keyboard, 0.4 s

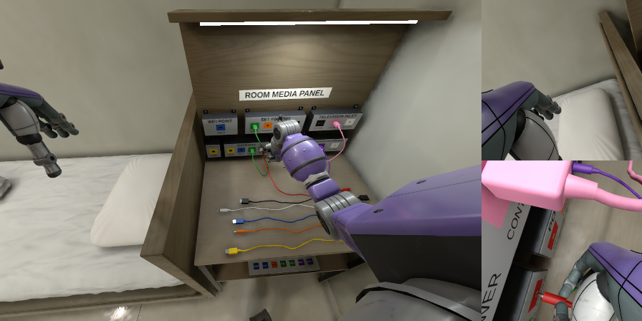R 101 513 536, -66 65 38, 71 71 3, 0, tips 17 35 107, 18 55 109, 7 46 62, -10 43 55. L -321 189 217, 0 100 0, 45 0 -89, 96, tips 15 12 123, 21 -106 124, 4 -106 125, -13 -107 122. Base. Head -27 46. Camera 1376, 0 72 70, 100 0 0

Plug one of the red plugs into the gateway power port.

R> a1 w5 x1 thumb 1 2 -2 index 0 -2 -1
